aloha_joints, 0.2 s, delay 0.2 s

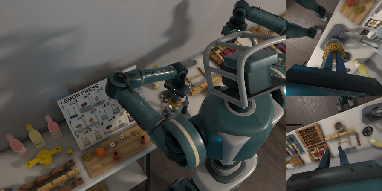R joints 96 74 -82 110 96 -103 42, 400 -361 331, 0 0 -100, 9 100 0, 26. L joints 98 14 -108 111 92 -72 24, 347 -1 197, 0 0 -100, 95 32 0, 11. Torso joints 483. Base. Camera -245 538 1321, 50 -30 -81, -53 -85 -1
[1.710, 0.248, -1.881, 1.937, 1.601, -1.262, 0.416, 0.10, 1.684, 1.285, -1.435, 1.919, 1.683, -1.791, 0.741, 0.24, 0.483, 0.000, 0.000, 0.000]

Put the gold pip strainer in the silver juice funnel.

[1.653, 0.235, -1.923, 1.916, 1.531, -1.224, 0.428, 0.00, 1.684, 1.285, -1.435, 1.919, 1.683, -1.791, 0.741, 0.24, 0.483, 0.000, 0.000, 0.000]
